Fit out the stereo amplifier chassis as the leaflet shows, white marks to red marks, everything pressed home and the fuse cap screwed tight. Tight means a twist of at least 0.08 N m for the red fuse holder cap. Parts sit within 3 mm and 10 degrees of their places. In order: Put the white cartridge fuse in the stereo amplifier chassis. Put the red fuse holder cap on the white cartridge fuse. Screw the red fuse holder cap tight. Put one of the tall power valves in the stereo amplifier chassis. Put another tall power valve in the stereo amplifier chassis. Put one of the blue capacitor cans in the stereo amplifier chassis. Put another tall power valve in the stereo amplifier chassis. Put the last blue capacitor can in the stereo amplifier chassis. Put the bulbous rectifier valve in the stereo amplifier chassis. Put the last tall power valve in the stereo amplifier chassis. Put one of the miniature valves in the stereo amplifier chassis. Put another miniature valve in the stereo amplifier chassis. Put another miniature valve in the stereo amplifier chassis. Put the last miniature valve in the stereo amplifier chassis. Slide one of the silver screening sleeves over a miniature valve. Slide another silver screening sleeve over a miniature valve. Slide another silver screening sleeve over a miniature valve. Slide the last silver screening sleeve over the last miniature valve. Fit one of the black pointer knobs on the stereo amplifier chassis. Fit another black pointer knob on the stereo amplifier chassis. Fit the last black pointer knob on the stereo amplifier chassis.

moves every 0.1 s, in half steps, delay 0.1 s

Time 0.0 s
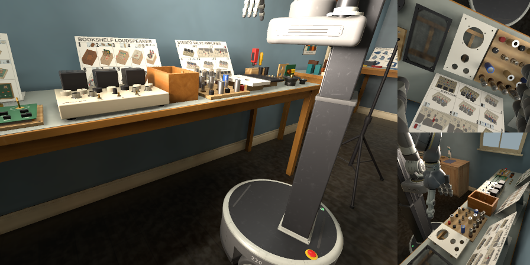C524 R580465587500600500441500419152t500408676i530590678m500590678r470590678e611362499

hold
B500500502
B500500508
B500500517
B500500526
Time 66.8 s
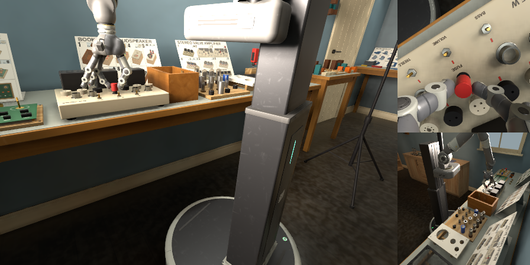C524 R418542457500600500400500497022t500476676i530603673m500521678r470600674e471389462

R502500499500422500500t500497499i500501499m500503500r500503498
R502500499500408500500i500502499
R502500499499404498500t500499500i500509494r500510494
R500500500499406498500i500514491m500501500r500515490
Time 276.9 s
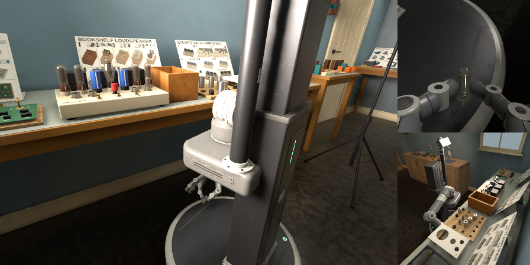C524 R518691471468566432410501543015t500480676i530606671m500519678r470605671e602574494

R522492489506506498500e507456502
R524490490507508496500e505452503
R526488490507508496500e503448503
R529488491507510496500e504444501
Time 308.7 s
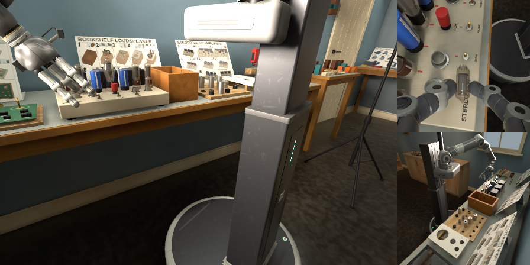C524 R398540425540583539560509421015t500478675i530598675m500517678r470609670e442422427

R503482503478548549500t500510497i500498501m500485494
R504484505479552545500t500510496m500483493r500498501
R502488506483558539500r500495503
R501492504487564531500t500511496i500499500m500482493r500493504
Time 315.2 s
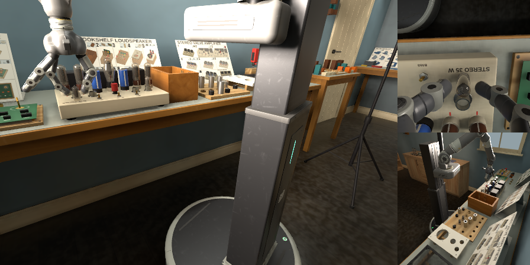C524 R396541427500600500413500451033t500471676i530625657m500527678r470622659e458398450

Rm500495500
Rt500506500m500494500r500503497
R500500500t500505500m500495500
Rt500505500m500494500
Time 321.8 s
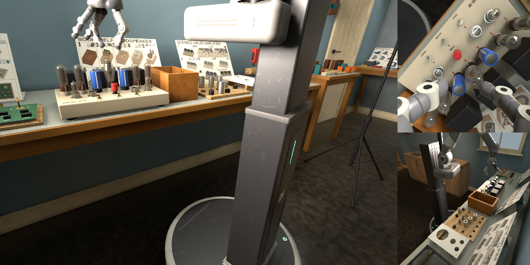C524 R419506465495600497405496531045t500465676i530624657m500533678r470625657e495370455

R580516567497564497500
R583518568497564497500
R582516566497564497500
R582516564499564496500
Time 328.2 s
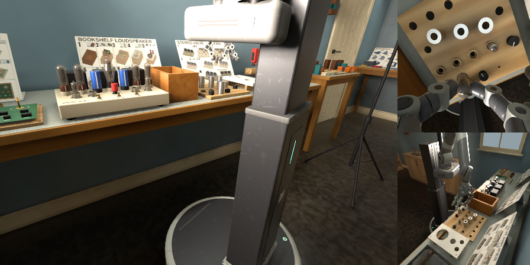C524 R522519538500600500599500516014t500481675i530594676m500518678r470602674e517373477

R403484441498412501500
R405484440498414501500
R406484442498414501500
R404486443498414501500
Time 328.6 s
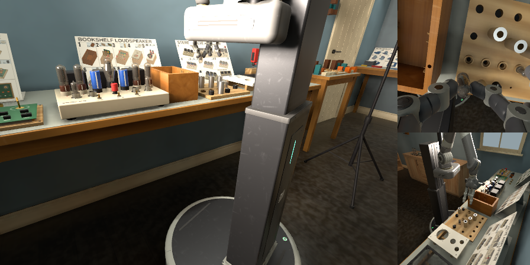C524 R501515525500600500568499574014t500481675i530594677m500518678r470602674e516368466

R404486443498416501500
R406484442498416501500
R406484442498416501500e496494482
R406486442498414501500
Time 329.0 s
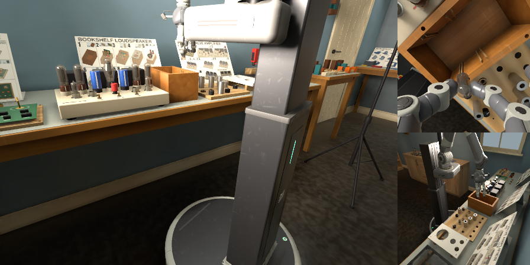C524 R480511511501600500508500600014t500481675i530594677m500518678r470602674e513366459

R406486444498416501500
R404484443499416503500
R404484443499416503500
R406484442498414501500
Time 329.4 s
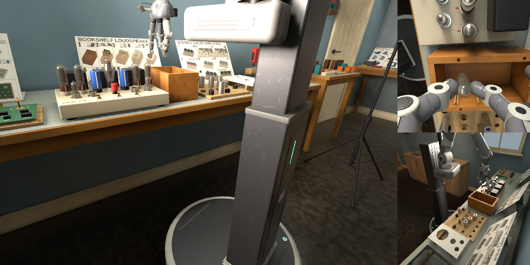C524 R459508498500600500445500584014t500481675i530594677m500518678r470602674e511365456

R406486442498414501500
R404486443498416501500
R406484442500416500500
R406484442500414500500
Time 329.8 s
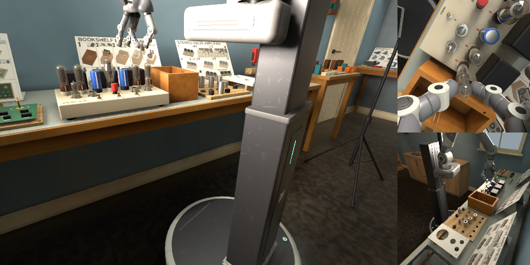C524 R439505485501600500405501532014t500481675i530594677m500518678r470602674e505367457

R407486440499414503500
R412486434499416503500
R417484426498416501500
R424484415500414500500
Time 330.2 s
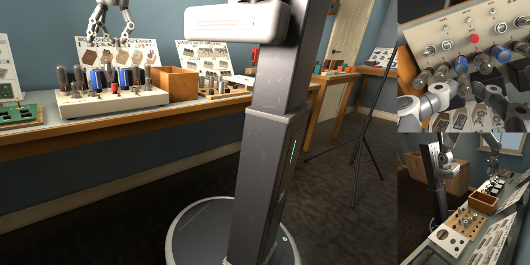C524 R419501471500600500406500467014t500481675i530594677m500518678r470602674e497371458

R430488407501416502500
R440500404499420503500
R450522409498428501500
R469564443500454500500e445540513
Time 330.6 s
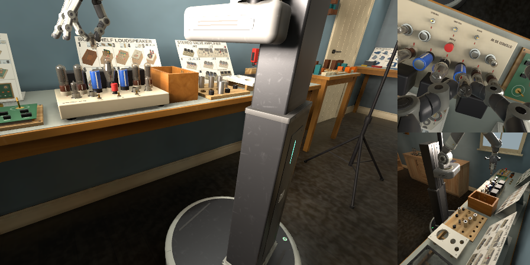C524 R404500450500600500443500418014t500481675i530594677m500518678r470602674e488375458

R486602477501482502500e444548522
R499620496
R503616501
R504592501
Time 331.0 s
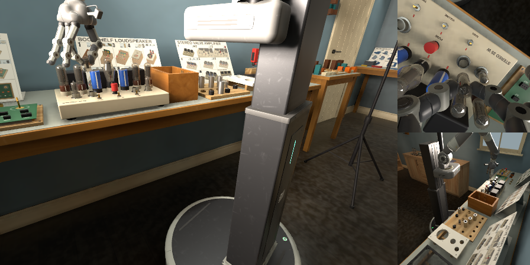C524 R401522445501600500456500410014t500481675i530594677m500518678r470603674e474386461

R503566501
R503534503
hold
hold
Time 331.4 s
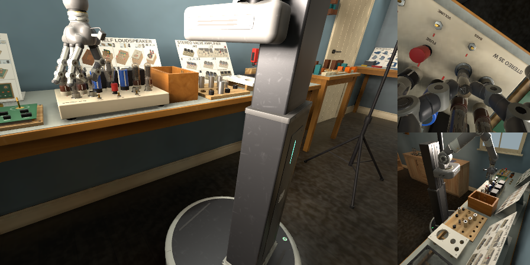C524 R402534445500600500456500410014t500481675i530594677m500518678r470603674e467394463

hold
hold
R501506502492500502500
R503512503487500506500
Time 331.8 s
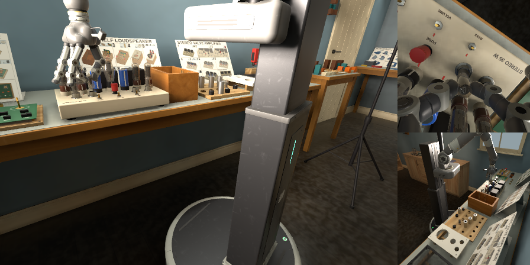C524 R401534445500600499456499410014t500481675i530594677m500518678r470603674e468393463

R504514505491500505500
R503512501t500519492m500468484
R499508498
R500508500
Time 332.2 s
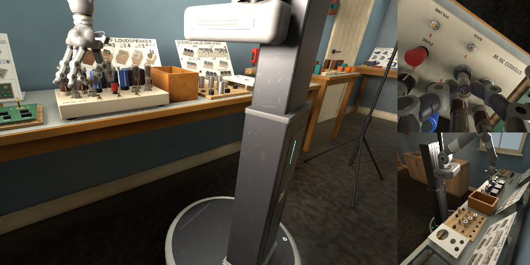C524 R402537445497600494456493411014t500481675i530594677m500518678r470603674e469395467

R501508502
R501508502
hold
hold
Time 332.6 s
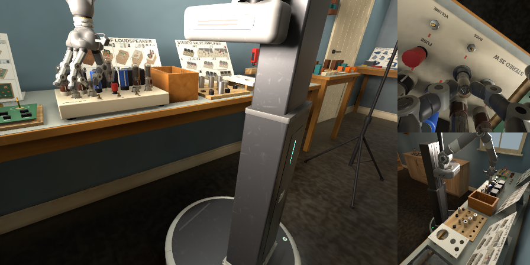C524 R402538445497600494456493411014t500481675i530594677m500518678r470603674e468396467

hold
R500510500
R500516500
R502522499
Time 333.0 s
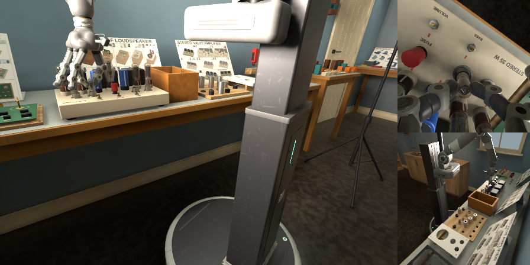C524 R402539445497600494456493411014t500481675i530594677m500518677r470603674e468396467

R502524499
R502522499t500520492m500469486
hold
R500508500
R500502500
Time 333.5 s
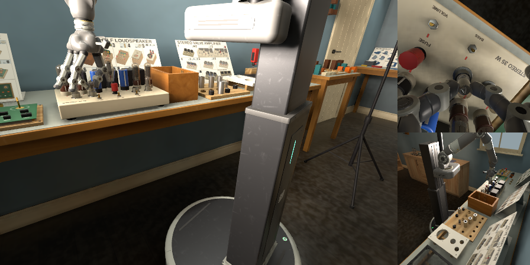C524 R402540445497600494456493411014t500481675i530594677m500518677r470603674e467397467

R500498500
R500496500
R500496500
hold
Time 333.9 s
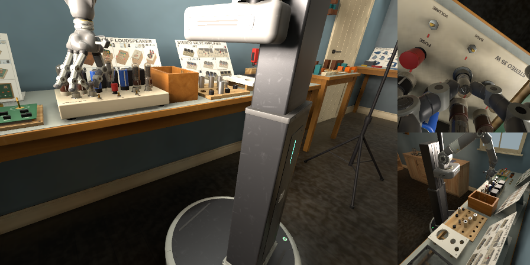C524 R402540445497600494456493411014t500481675i530594677m500518678r470603674e467397467

hold
R500498500t500510496m500484493r500503498
R501500502t500501500m500499500r500501500
Rt500498500m500501500
Rt500497500m500502500
R500500500t500496500m500503500
R500492500t500492500i500509496m500507500r500506496
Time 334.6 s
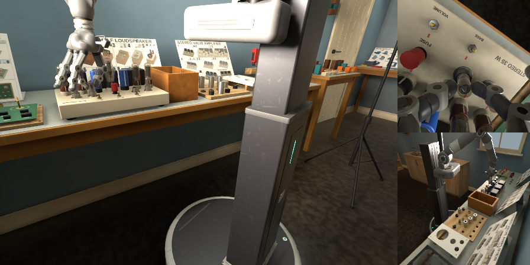C524 R402540445497600494456493411020t500478676i530594677m500521678r470603673e467397468

R500470500t500487500i500519490m500513499r500514491
R502444499i500520489m500510500r500516488
R502416499i500516490r500515489
R505402503i500510492m500502500r500510492
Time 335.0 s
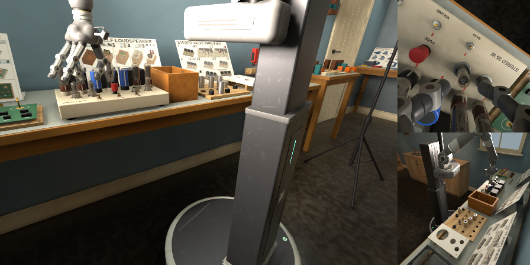C524 R402531445497600494456493410041t500467676i530613667m500532678r470616664e470393467

R525410519500504500500i500506495r500506495
R550432537499506498500i500505496r500503497
R572464553499508498500i500504496r500502498
R583492562499510496500i500505496
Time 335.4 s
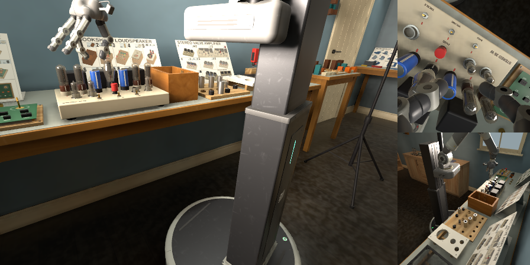C524 R409513451496600495453493412044t500465676i530618663m500533678r470623658e484381466

R588504566499510496500i500506495
R588504566501510497500
R590502566501510497500
R590502564501510497500
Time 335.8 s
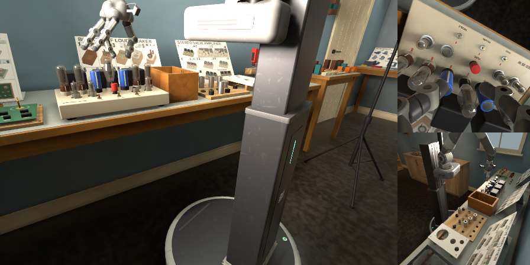C524 R428514465497600495447494416045t500465676i530624658m500533678r470624657e498374468

R588504564501510497500
R586504565501510497500
R588504566501510497500
R588504566501510497500
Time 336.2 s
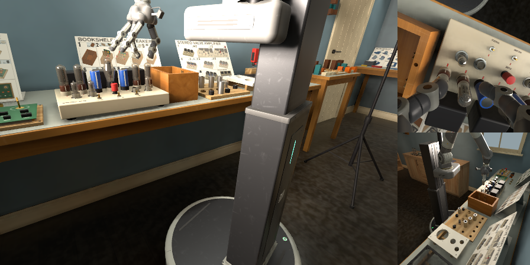C524 R448514480497600496440495420045t500465676i530624658m500533678r470624657e510370468

R588502564501510497500
R588502564501510497500e548494506
R588504564501510497500
R588504564501510497500
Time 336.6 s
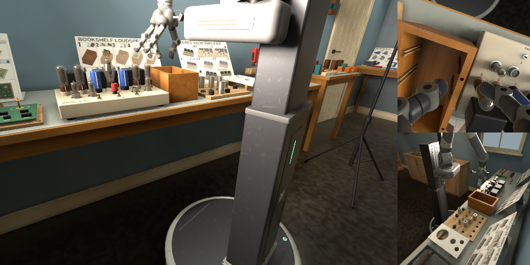C524 R467515494498600497434496425045t500465676i530624658m500533678r470624657e521368468

R588502564501510497500
R588502564501510497500
R588504564501510497500
R588504564501510497500
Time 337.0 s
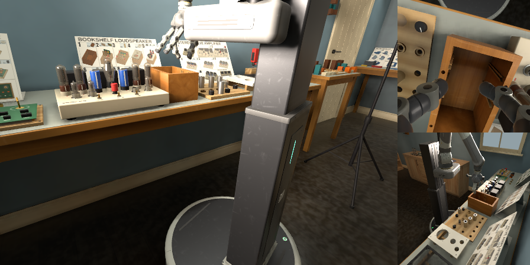C524 R486516509498600497429497430045t500465676i530624658m500533678r470624657e530368470

R588502566501510497500
R588502564502510499500
R588504564502510499500
R588504564501510497500
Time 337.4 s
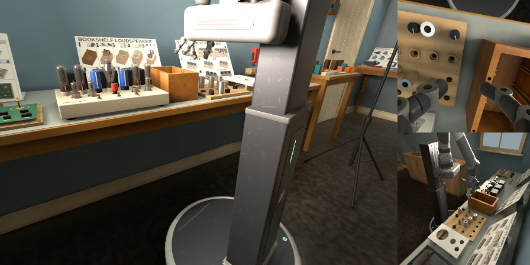C524 R503516522499600498424497435045t500465676i530624658m500533678r470624657e538369473

R588502564503510497500
R586502565503510497500
R588502564501510497500
R588506564502510499500
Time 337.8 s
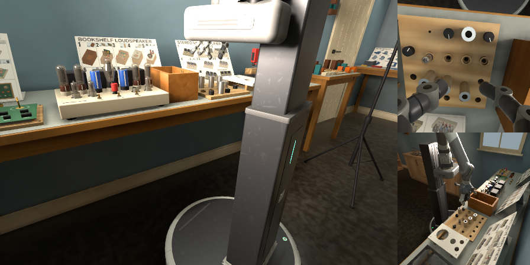C524 R525517538500600499419499441045t500465676i530624658m500533678r470624657e546373477

R580522560502510499500
R569542551501508497500
R541572531501506497500
R516592512
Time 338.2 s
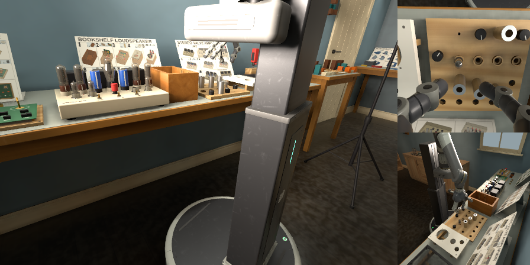C524 R541524550500600499415499447045t500465676i530624658m500533678r470624657e554380485

R501584502
R497562499
R497532497
R497510499
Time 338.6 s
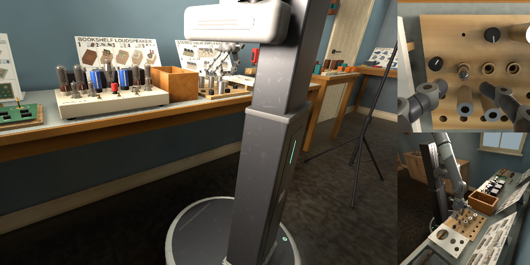C524 R542540551500600499415499447045t500465676i530624658m500533678r470624657e556390496

hold
hold
R500516500t500505500m500495500
R499534498
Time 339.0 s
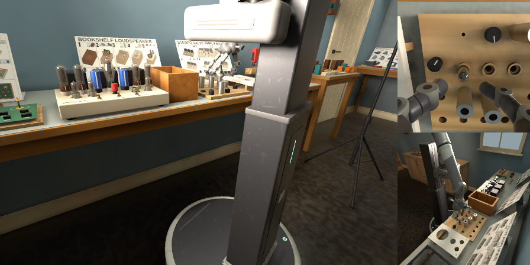C524 R542541551500600499415500447045t500465676i530624658m500533678r470624657e555390497

R497544499
R500544500t500501500m500499500
R500534500t500505499i500500499m500492498r500498502
R500522500t500502500i500501499m500498500r500501500
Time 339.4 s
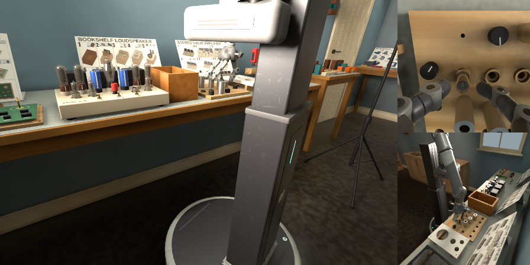C524 R542550551500600499415500448036t500469676i530624658m500528678r470624657e555396501

Rt500506498i500500499m500490497r500498502
Rt500501501i500503497m500502501r500501499
Rt500505499i500502498m500492498r500499501
Rt500499501i500505496m500505502r500502498
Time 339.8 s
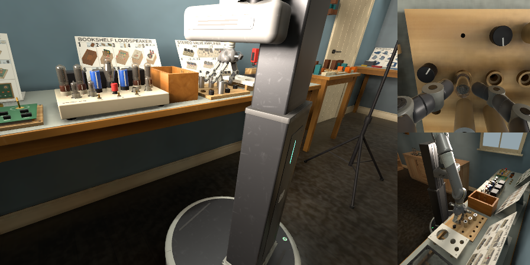C524 R542552551500600499415500447026t500473675i530620661m500522677r470623659e555398503

R500500500t500502500m500499501
Rt500503501m500499502
hold
Rt500504500m500495500
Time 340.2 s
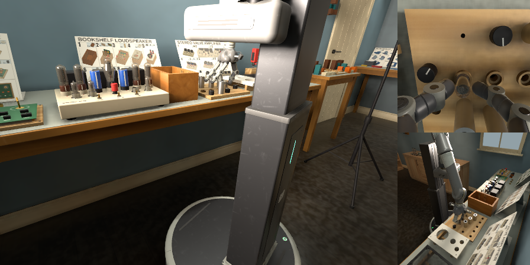C524 R542552551500600499415500447023t500475676i530623659m500522678r470622659e555398503

Rt500505500m500494500
Rt500505500m500494500
Rt500503499m500494498r500502498
Rt500511496i500498501m500482492r500499501
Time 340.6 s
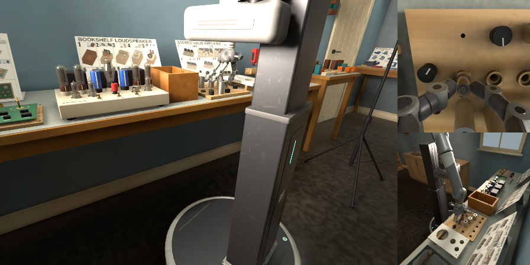C524 R542552551500600499415500447017t500478676i530623659m500519679r470622659e555398503

Rt500518492i500494505m500471485r500495504
Rt500520491i500491507m500470484r500492506
Rt500521491i500493505m500469484r500491507
Ri500495504m500469485r500492506
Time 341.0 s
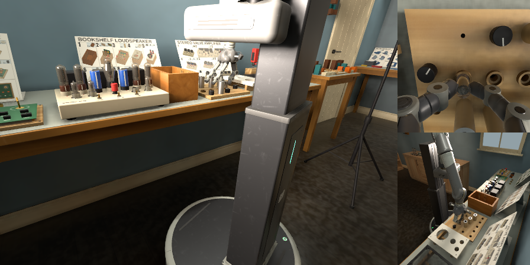C524 R542552551500600499415500447014t500479675i530613667m500517678r470616665e555398503

Ri500498501r500492505
Rr500494504
Rr500495503
Ri500496502r500494503
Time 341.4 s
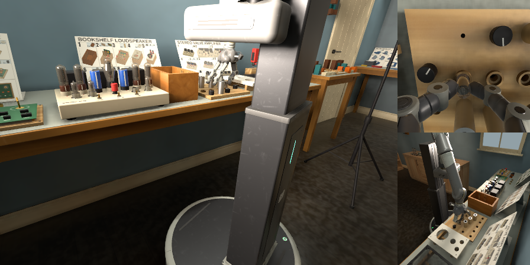C524 R542552551500600499415500447014t500479675i530608670m500517678r470607670e555398503

Ri500494504r500496502
Ri500493504r500496502
Ri500495503r500495502
R500496500i500498501
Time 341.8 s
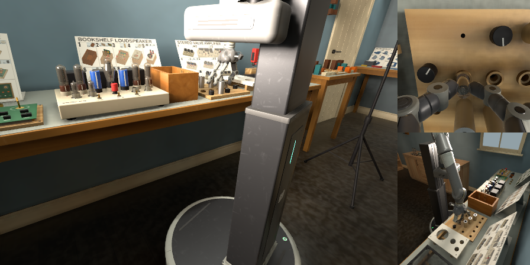C524 R542552551500600499415500447014t500479675i530602673m500517678r470602673e555398503

R500490500i500498501r500495502
R500472500r500496502
R499452498
R500426500
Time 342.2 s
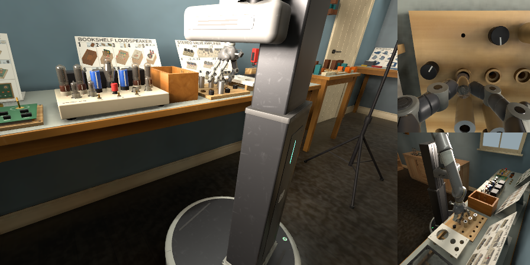C524 R542548551500600499415500447014t500479675i530600674m500517678r470596676e555396501

R497408499500498500500
R492402494500494500500
R486408490500486500500
R475438481498476501500
